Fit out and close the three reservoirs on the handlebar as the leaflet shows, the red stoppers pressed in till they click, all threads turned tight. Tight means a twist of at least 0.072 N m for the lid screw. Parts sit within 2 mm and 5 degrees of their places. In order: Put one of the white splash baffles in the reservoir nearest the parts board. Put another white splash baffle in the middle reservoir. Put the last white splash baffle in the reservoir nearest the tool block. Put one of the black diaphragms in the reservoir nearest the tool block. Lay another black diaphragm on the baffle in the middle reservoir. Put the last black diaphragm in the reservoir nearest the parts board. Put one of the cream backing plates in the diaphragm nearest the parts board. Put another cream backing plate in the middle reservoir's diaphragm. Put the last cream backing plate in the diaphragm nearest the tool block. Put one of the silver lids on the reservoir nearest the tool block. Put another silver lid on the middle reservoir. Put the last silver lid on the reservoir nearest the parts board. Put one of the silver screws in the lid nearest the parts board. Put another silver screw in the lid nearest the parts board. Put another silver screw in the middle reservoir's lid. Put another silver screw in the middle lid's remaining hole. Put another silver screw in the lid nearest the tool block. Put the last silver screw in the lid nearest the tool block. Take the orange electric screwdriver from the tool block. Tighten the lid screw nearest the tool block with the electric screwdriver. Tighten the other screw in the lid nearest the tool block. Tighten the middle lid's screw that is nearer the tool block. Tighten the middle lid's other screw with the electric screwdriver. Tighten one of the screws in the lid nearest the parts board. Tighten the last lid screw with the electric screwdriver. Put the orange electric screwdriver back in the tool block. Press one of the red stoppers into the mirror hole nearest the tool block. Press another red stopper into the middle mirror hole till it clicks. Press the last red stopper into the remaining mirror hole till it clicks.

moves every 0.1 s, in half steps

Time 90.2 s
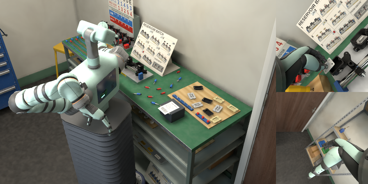C537 R457695450500600500588500452080t513490603i518589604m503590605e374685480 L443784782500600500419500442002t513467605i520452605m505453606e429755701

L508506494
L515514490
L516518491502502499500
L513518494
L507520495
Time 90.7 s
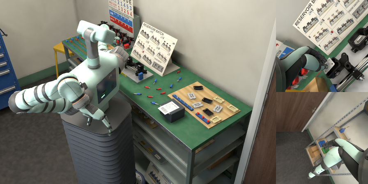C537 R457695450500600500588500452080t513490603i518589604m503590605e374685480 L446789780500600500418500443002t513467605i520452605m505453606e430759699

L502518496
L502508499
hold
hold
hold
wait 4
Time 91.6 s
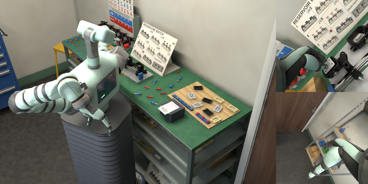C537 R457695450500600500588500453080t513490603i518589604m503590605e374685480 L446791780500600500418500443002t513467605i520452605m505453606e430760698

hold
hold
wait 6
L502500496
L502504496
L502506499
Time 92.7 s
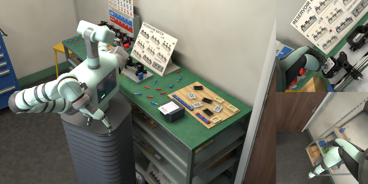C537 R457695450500600500588500452080t513490603i518589604m503590605e374685480 L446791780500600500418500443002t513467605i520452605m505453606e430761698

L502508499
L502508499
L502508499
L502508499
L502510499
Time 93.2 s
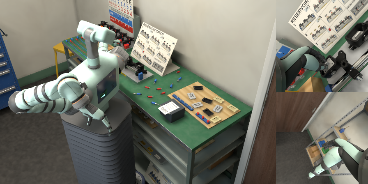C537 R457695450500600500588500452080t513490603i518589604m503590605e374685480 L446794780500600500418500443002t513467605i520452605m505453606e431762698

L502508499
L501504497
hold
L502498499
hold
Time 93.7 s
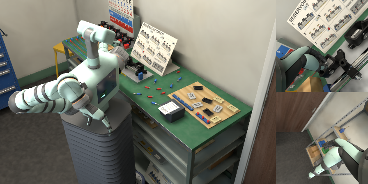C537 R456695450500600500588500453080t513490603i518589604m503590605e374685480 L446796780500600500418500443002t513467605i520452605m505453606e431762698

hold
Li500501500
Lt500499500m500501500
Lt500501500i500499500m500499500
Lt500501500i500498500m500498500
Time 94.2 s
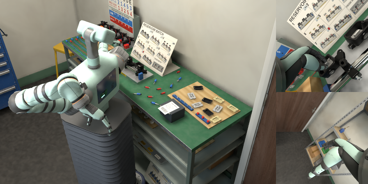C537 R457695450500600500588500452080t513490603i518589604m503590605e374685480 L446796780500600500418500443002t513467605i520452605m505453606e431762698

Lt500502500i500497500m500497500
Lt500502500m500496500
Lt500502500i500499500
Li500502500m500496501
Lt500503500i500503500
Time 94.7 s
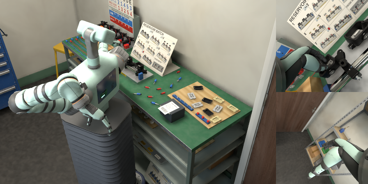C537 R457695450500600500588500452080t513490603i518589604m503590605e374685480 L446796780500600500418500443006t513469605i520449605m505452605e431762698

Lm500496502
hold
Lt500504500m500495502
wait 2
Lt500505501m501494502
Lt500505502
L502492499
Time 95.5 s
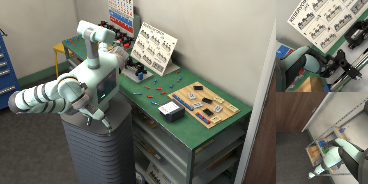C537 R456695450500600500588500452080t513490603i518589604m503590605e374685480 L446796780500600500418501443005t513469604i520452605m505451605e431762698

L502484499t500506502m500493502
L502476499
L502470499m500499501
L503468498t500501500m500504499e501494504
L503472498t500498499i500499500m500505499
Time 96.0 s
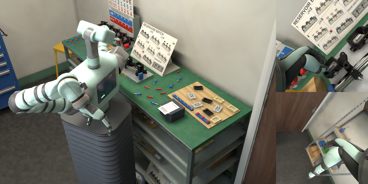C537 R456695450500600500588500452080t513490603i518589604m503590605e374685480 L446789780500600500418500443012t513474606i520452605m506447607e430760698

L503482498t500497499m500504498
Lt500497499
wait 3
L502496499
hold
hold
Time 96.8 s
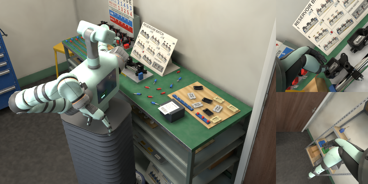C537 R457695450500600500588500452080t513490603i518589604m503590605e374685480 L446788780500600500418500443008t513471605i520451605m506450605e430760699

L512484489t500503500i500497500m500497500
L527470476501498502500t500508500i500491500m500492500
L548466457500496500500t500513500i500486500m500487500
L564468441499496498500t500517499i500483500m500484500
L574474432497496499500i500487500m500487500e494536470
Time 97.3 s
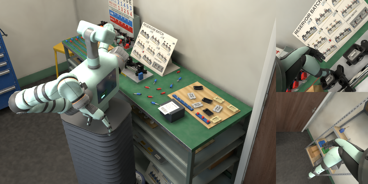C537 R457695450500600500588500452080t513490603i518589604m503590605e374685480 L458781770499600501420500440038t513486604i520435605m506435605e427765693

L578478430497496499500t500509500e499534474
L579482428499496498500t500504500e499528477
L581486427499496498500e498522480
L581486427497496499500e503516486
L581488427497496499500e504512492
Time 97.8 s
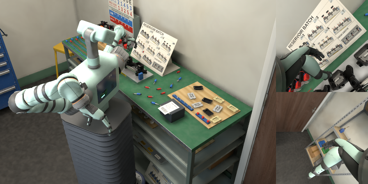C537 R457695450500600500588500452080t513490603i518589604m503590605e374685480 L479777750499600501423500436049t513491604i520430605m506430605e427773687

L579490428499496498500e507510495
L579492428499496498500e511506502
L581492427497496499500e517504508
L581494427497496499500e522502514
L579496428499496498500e526500516
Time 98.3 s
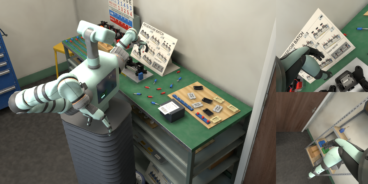C537 R457695450500600500588500452080t513490603i518589604m503590605e374685480 L501775731499600501426500433049t513491604i520430605m506430605e431775688

L581498427499496498500e532496522
L581498427497496499500e541492528
L579500428497496499500e548490530
L579502428499496498500e553488531
L578504430499496498500e560486531
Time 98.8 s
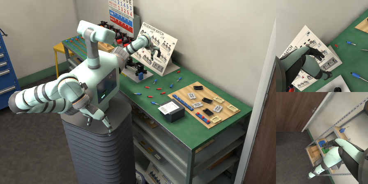C537 R457695450500600500588500453080t513490603i518589604m503590605e374685480 L523776711499600501429500430049t513491604i520430605m506430605e442772696

L578506430499496498500e572484531
L578506430500496500500e580482528
L578510430499496498500e585480522
L578512430499496498500e589480516
L578514430497496499500e595482508
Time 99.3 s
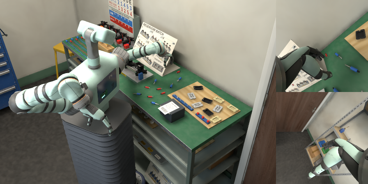C537 R457695450500600500588500452080t513490603i518589604m503590605e374685480 L544780691499600501432500427049t513491604i520430605m506430605e465767703

L578514430497496499500e597482499
L575516429499496498500e596480492
L575518429499496498500e596488480
L576520431497496499500e595496469
L576522431497496499500e591502459
